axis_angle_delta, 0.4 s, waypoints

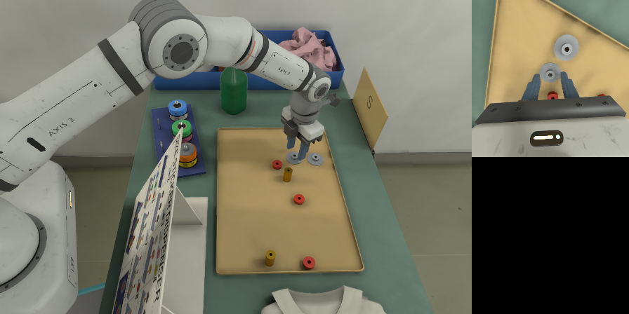R 735 145 37, 0 0 -100, 21 -98 0, 38. Base. Camera 365 -398 720, 22 62 -75, 95 -32 1

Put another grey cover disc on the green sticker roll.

position: -0.1 0.0 -2.1; rotation: -0.18 0.98 -0.04 0.1; gripper: 2.7
base: 0.0 0.0 0.0
